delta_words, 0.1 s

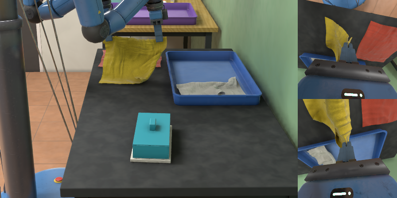R 45 517 1914, 14 99 5, 1 -5 100, 3. L -158 517 1919, 15 99 -4, 1 4 100, 3. Base. Camera 673, 0 38 93, 100 -1 0

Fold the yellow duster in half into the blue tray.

R right 25 up 45 away 1 tipaway 1 tipright 6 open 2 L right 24 up 45 tipnear 2 tipright 7 open 2 B500500500
